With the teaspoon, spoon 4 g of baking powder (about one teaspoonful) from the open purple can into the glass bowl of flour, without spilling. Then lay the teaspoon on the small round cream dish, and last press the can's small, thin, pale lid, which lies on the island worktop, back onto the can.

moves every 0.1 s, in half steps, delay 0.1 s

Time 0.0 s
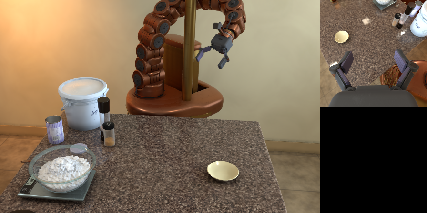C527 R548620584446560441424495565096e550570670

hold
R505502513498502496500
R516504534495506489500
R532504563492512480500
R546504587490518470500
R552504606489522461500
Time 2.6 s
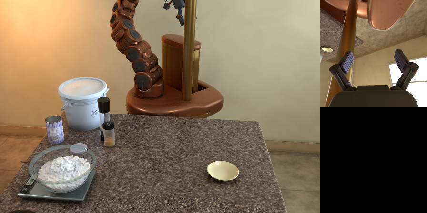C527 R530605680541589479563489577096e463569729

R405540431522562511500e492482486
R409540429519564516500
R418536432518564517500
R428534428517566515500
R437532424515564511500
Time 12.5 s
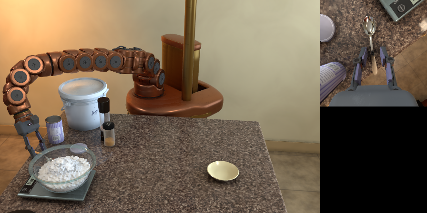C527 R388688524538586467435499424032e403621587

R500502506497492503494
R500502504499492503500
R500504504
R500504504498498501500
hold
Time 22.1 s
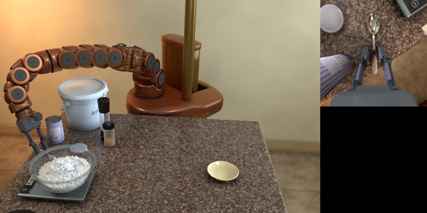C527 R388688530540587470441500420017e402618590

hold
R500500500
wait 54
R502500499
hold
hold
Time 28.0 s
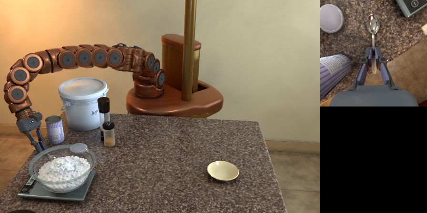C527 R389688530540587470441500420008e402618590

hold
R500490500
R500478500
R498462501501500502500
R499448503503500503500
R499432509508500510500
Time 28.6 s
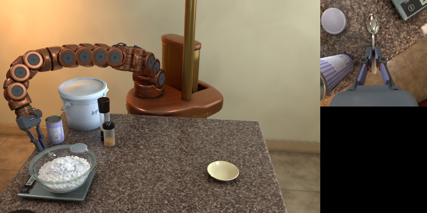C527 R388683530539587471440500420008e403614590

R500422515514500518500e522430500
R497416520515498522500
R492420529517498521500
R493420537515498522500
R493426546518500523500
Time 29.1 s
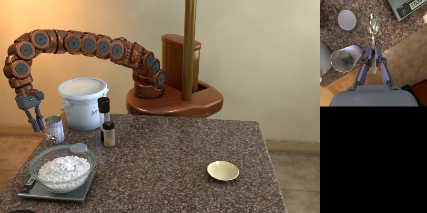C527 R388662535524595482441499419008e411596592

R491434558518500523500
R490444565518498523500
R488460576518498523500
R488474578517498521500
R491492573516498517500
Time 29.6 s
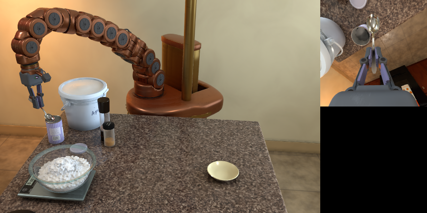C527 R385648552503600497442499419008e422579600

R490500556512498514500
R496504532507500508500
R498500512
hold
hold
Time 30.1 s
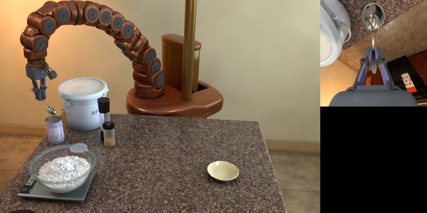C527 R384648562495600504442500418008e425575603

hold
hold
R503508497505500507500
R505518496509500511500
R510530494514500518500
R510538494516500524500
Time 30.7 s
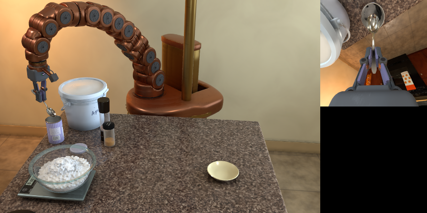C527 R384650561489599508442500418008e430577599

R515544490518500527500
R515542490517500526500
R519530488517500526500
R520520485517500526500
R522516485519500525500
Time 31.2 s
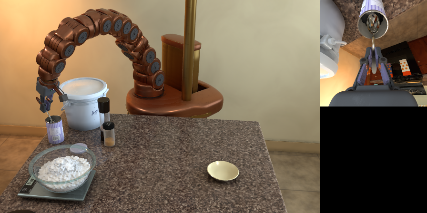C527 R388660558466591524442500418008e444584588

R521514487516500524500
R519512488
R512508493499500498500
R498504501490500485500
R490500506484500476500
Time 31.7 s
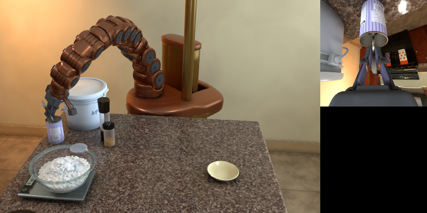C527 R393663555457585530442500418008e449588584

R485498510481500473500
R481496512480500471500
R482494514480500471500
R482494514480500471500
R484496513481500473500
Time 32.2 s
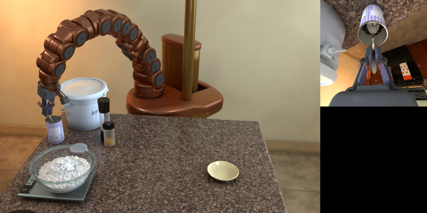C527 R388662558480597514442500418008e434581595

R482496514481500473500
R482492514482500473500
R482488514482500473500
R481482512481500473500
R481476512481500475500
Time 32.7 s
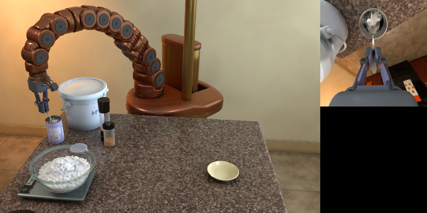C527 R384660562505600497442500418008e418580606

R487478510485500480500
R491484506490500485500
hold
R498496501498500496500
hold
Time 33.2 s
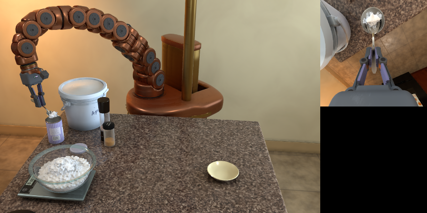C527 R381656564518597487442500418008e411582611

R500500500
hold
hold
hold
R502500499505500507500
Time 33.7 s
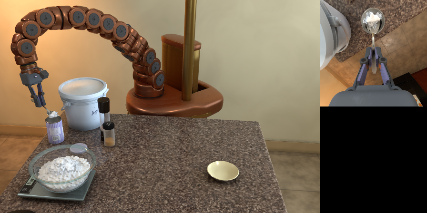C527 R381656563519597487442500418008e411582611

R506500498510500513500
R509500494515500520500
R509500494517500526500
R510498494518498527500
R512494493520500529500
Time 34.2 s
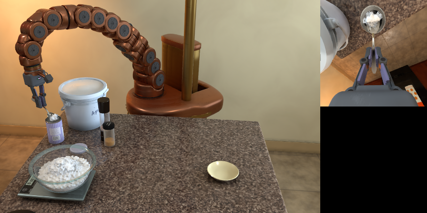C527 R383656562503600498442500418008e422578605

R513492490520500529500
R515492490519500527500
R512494493515500520500
R507496495510500513500
R500500500501500502500
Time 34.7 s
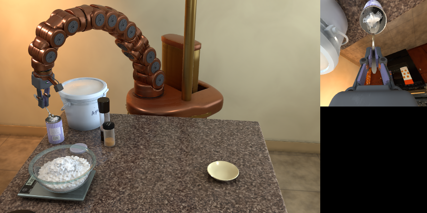C527 R386655560481597514442500418008e435578596

R496504502494500491500
R491508506489500483500
R489512509484500476500
R487512510480500471500
R485510510480500471500
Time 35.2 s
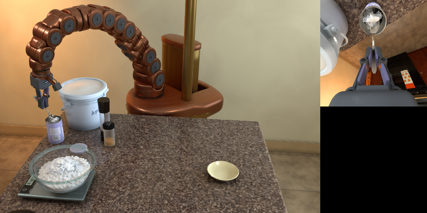C527 R385656561493600506442500418008e425578602

R487506510480500471500
R489500509481500473500
R490492506483500479500
R493490505487500484500
R497492503494500490500
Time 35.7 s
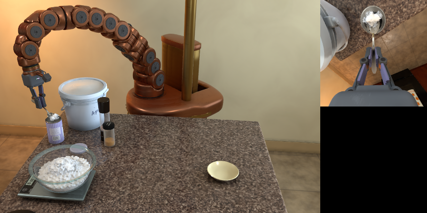C527 R381656563516598489442500418008e412581611

hold
hold
hold
hold
hold
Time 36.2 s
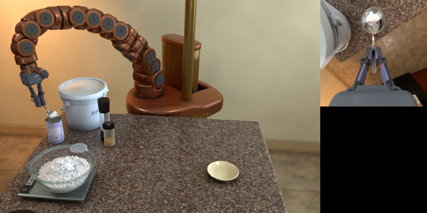C527 R381656564519597487442500418008e411582611

R501500497504500505500
R505500496507500512500
R509498494513500521500
R509496496516500524500
R510496494519500527500
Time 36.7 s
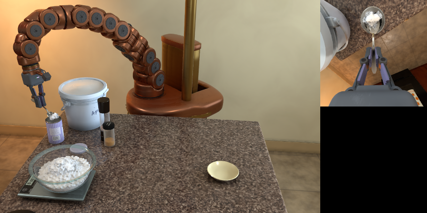C527 R382656563508599494442500418008e418579607

R512496493519500527500
R513494490519500527500
R513492490518500527500
R513494490517500526500
R512494493515500520500
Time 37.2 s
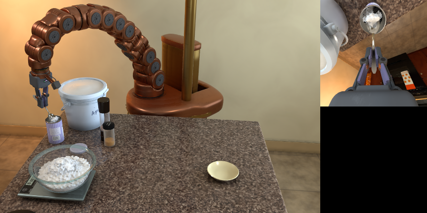C527 R386654560484598511443500418008e433578597

R507498495509500511500
hold
R495504504494500491500
R491508506488500481500
R489512509484500476500
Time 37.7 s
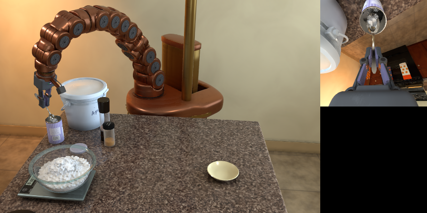C527 R386655560481597514443500418008e433578597

R489512509481500475500
R487512510481500473500
R487510510481500473500
R487504510481500473500
R489496509481500473500
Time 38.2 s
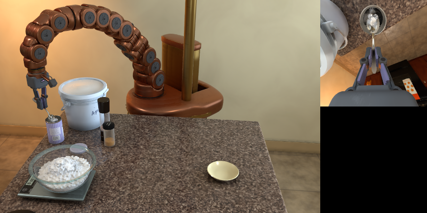C527 R383658562504600497443500418008e418579607

R490492506485500478500
R493492505490500485500
R498494501494500491500
hold
hold
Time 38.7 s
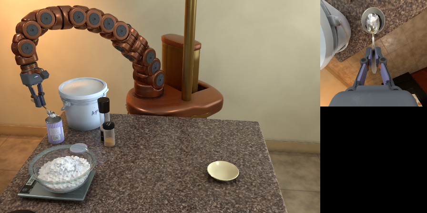C527 R381656564519597487442500418008e411582612

hold
hold
R502498499505500507500
R504496498510500513500
R509492494515500520500
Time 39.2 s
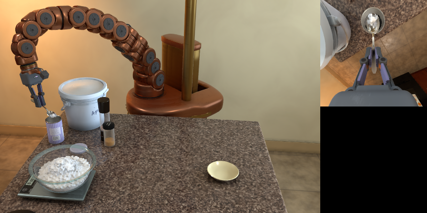C527 R382656563516598489443500418008e413580610

R509490494516500524500
R510490494518500527500
R510492494520500529500
R510492492520500529500
R511498491520500529500
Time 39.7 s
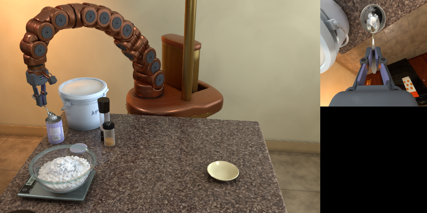C527 R384654562493600505443500418008e428577601

R512516493519500527500
R514534492519500525500
R515536490517500526500
R518530486516500524500
R520524485515500520500
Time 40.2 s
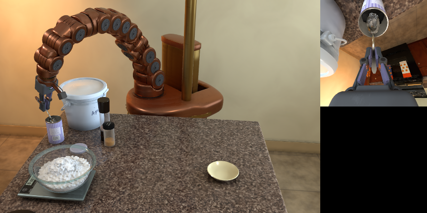C527 R388659559469593522443500418008e442583589

R519518488510500515500
R515508490502500506500
R509504494495500493500
R497500503486500482500
R487498510481500475500
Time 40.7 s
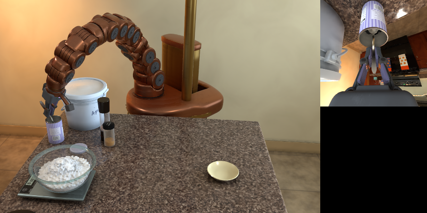C527 R391663556465590525443500418008e444585587

R482496514481500473500
R484498513482500471500
R484496513480500471500
R481494512480500471500
R482490514480500471500
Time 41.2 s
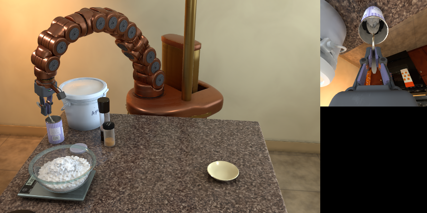C527 R387662560489599508442500418008e428580599

R480488515482500473500
R480482515482500473500
R480478510481500475500
R487478510485500478500
R492482507489500483500
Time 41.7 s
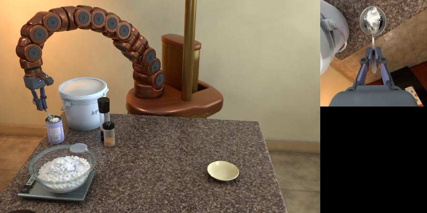C527 R382658563513599491442500418008e413581610

hold
R498496501
R499500498500500500500
hold
hold
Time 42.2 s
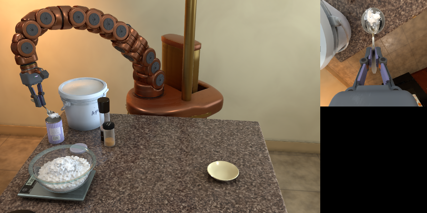C527 R381656564518597487442500418008e411581611

hold
R503498497496502495500
R504496490494502490500
R511494478490506487500
R519494462490510487500
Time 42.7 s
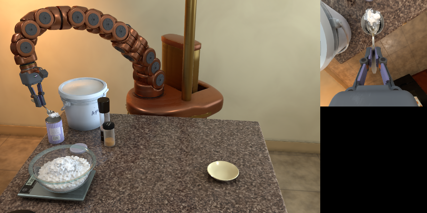C527 R382655562523596484441500419008e409583612

R535496443493516492500
R545498424497520497500
R552496416499522498500
R552498416500522500500
R552498416498522501500
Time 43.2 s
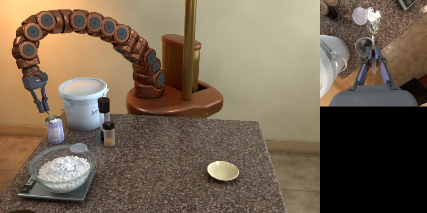C527 R392655544525594476429501430008e415585602

R553496414498522501500
R550498415498524501500
R552498414498524501500
R551498417498522501500
R548498420499518503500
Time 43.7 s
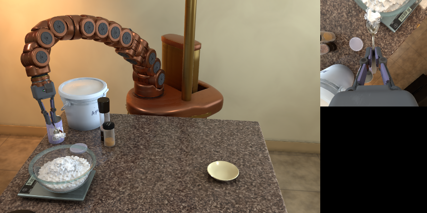C527 R406654522519594472416500445008e426588588

R535496436499508513500
R524490452499496524500
R511490469501486530500
R505490476503480533500
R503488480502478538500
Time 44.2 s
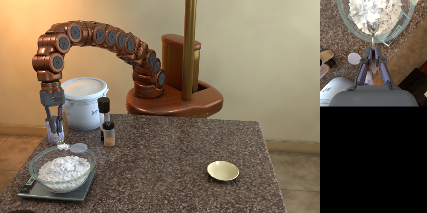C527 R413653508503596473418486444008e437590579

R503486480503478540500
R503484481501478540500
R506484483502476542500
R508484488503474544500
R507484486504472546500
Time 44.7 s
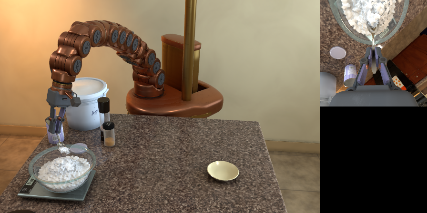C527 R414649503473592473442462428008e452588576

R511482489504472548500
R513484488504472548500
R514484492504474548500
R516484491504474546500
R518488491504472546500
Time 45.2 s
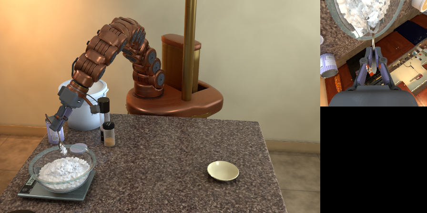C527 R417645500444576466481448416008e471588579

R516484491504472546500
R515490494503478540500
R513492495501482530500
R506496500500490517500
R501496502499496503500
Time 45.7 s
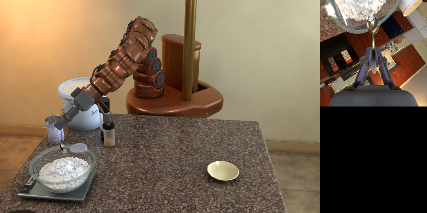C527 R421642498430555454517450415008e484592582

R483500511493506477500
R466502522486512456500
R456506529485518441500
R456510529487520436500
R460514529489524435500
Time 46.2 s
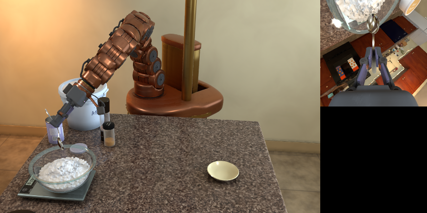C527 R414643503445570455491442419008e467581586

R465516531493528434500
R470520532496530432500
R473520528499532434500
R478522526505534438500
R485522526509532442500
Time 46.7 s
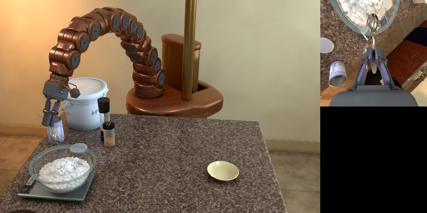C527 R406648511483590460439459432008e440581588

R490520523511532446500
R491518521512530450500
R493510516513522462500
R498510512511514474500
R502504506506508487500
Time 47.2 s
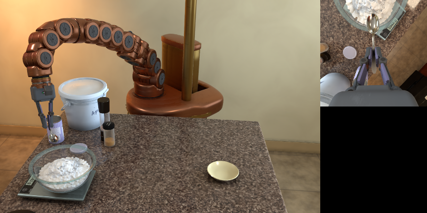C527 R403652516514594470414496448008e425591585

hold
hold
hold
R523500499499498498500
R551500499499496498500
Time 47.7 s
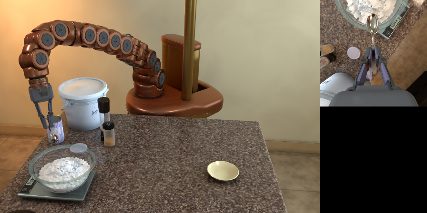C527 R404653516517594470413500450008e425591585

R584500499499494498500
R604500495497494499500
R617498496497494499500
R617500496497492499500
R615500497498492496500
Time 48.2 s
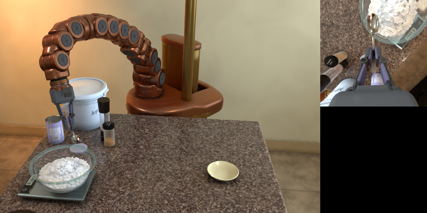C527 R429653515520593470416500446008e441581588

R615504497498492496500
R616502494497494497500
R615506497499494498500
R614506495499492498500
R615506497497492497500
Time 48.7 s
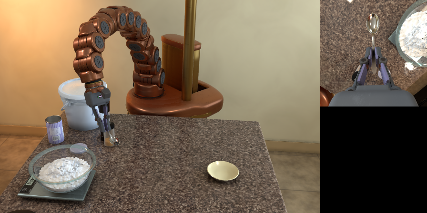C527 R459654514523592470420501441008e459577588

R615508497497492497500
R615510497497492497500e561498497
R614514495498494496500
R616516498498494496500
R613518495497494497500
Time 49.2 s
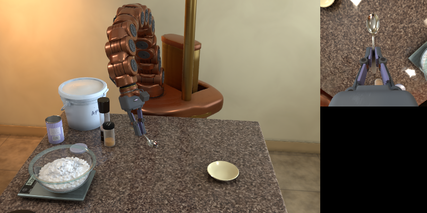C527 R490657513527591469423501436008e477577587

R614518495497492497500
R613520495497492497500
R613524495497492497500
R611532496497494497500
R608538495497494497500
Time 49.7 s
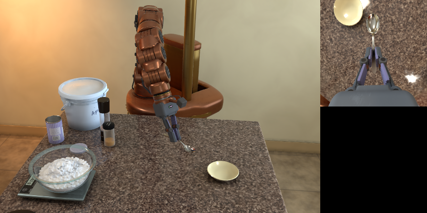C527 R520663511531590469428501431008e496581584

R602546495495492498500
R595550496495494498500
R575542498497496497500
R549528499498496496500
R523514499
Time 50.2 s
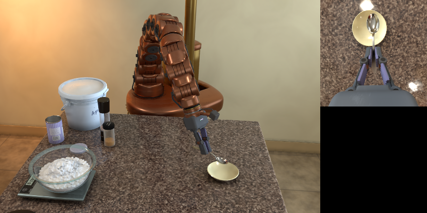C527 R544675511534589469432500427008e510589581

hold
hold
hold
hold
hold
R501508497501500502500
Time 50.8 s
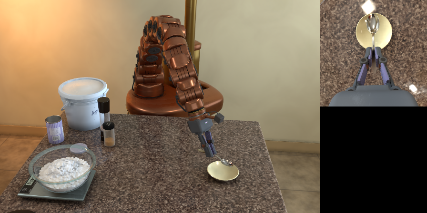C527 R546676510535588469432500427008e511590580

R503518497504500505500
R505528496505500507500
R506530498505500507500
R502526499504500505500
R500518500
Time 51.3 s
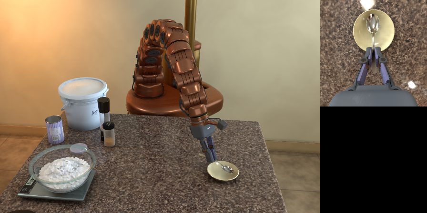C527 R547682509530591472432500427008e514594577

hold
R499502503500500500521
R498500501
hold
hold
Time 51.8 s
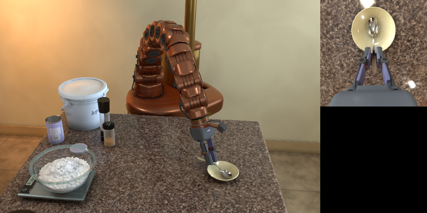C527 R547683509530591472432500427022e514595577

hold
hold
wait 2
R497486503
R494470507
R487450510
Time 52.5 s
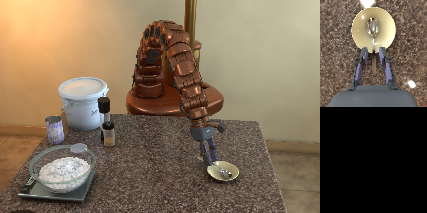C527 R547682510530591472432500427029e513593578

R478442509503502501505
R450442510503504501500
R420454511505506502509
R399462511508510503500
R393466509508510503506
